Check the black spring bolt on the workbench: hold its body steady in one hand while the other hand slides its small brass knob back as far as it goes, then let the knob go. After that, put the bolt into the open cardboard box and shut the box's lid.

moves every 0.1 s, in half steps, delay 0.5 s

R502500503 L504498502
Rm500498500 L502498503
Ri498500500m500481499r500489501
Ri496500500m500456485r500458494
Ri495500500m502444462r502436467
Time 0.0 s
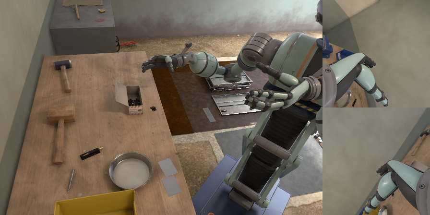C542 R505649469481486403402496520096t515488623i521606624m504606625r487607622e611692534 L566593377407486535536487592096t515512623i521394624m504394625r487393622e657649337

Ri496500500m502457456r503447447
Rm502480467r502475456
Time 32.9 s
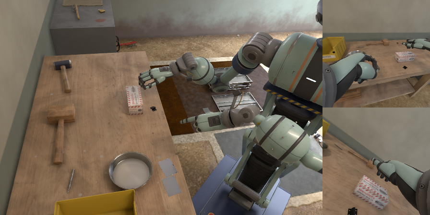C542 R497683473460591493410459484000t564596580i523581605m505584611r487579606e592699520 L546677418484582556596500527000t533422594i528390622m505460564r490462559e642645347

hold
hold
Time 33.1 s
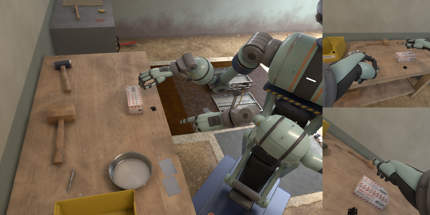C542 R497683473460591493410459484000t564596580i523581605m505584611r487579606e592699520 L546677418484582556596500527000t533422594i528390622m505460564r490462559e642645347

done
